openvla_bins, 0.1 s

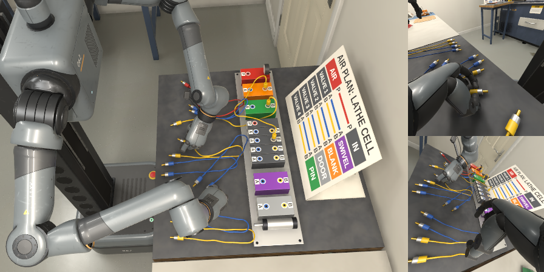R 16 210 1054, 4 54 84, 54 -72 43, 39, tips 17 9 116, 27 84 117, 6 44 75, -13 40 67. L -70 26 1334, -40 35 85, 15 -89 44, 0, tips 16 -33 108, 25 -56 110, 6 -44 64, -13 -42 57. Base. Camera 1137, -5 -54 -84

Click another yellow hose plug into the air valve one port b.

128 128 128 128 128 128 103 128 128 128 128 128 128 128 128 128 128 128 128 128 128 128 128 128 128 1 128 127 128 128 129 127 128 128 128 128 128 128 128 128 128
